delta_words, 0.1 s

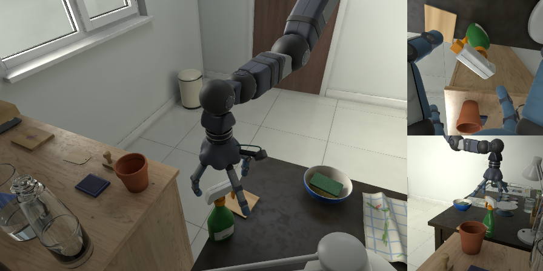R 7 506 445, 0 100 1, -91 1 -42, 117, tips 0 -67 146, 114 0 129, 0 66 147, -114 0 129. Base. Camera 745, -5 62 79, 100 8 0

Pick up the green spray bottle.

R right 3 down 32 near 1 tipnear 1t500500500i500500500m500500500r500500500 B500500500
